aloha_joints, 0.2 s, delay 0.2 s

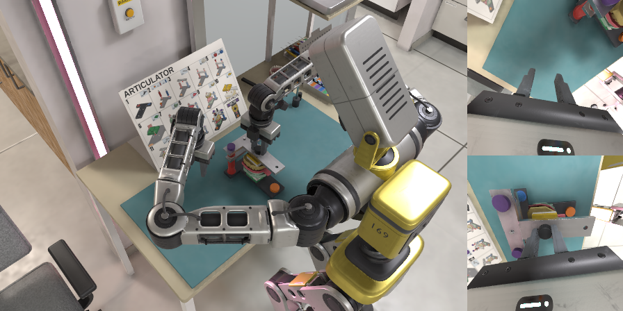R joints 104 9 -99 98 -77 82 169, 373 37 156, 0 0 -100, -99 -15 0, 25. L joints 90 54 -82 106 92 -97 -10, 432 237 166, 0 0 -100, -89 -46 0, 40. Torso joints 382. Base. Camera -203 657 1138, 48 -43 -77, -67 -74 -1
[1.565, 0.940, -1.434, 1.852, 1.604, -1.697, -0.182, 0.36, 1.810, 0.150, -1.729, 1.706, -1.348, 1.424, 2.942, 0.23, 0.382, 0.000, 0.000, 0.000]

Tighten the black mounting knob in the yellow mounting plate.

[1.565, 0.941, -1.434, 1.852, 1.605, -1.697, -0.182, 0.36, 1.812, 0.149, -1.729, 1.707, -1.349, 1.424, 2.942, 0.32, 0.382, 0.000, 0.000, 0.000]
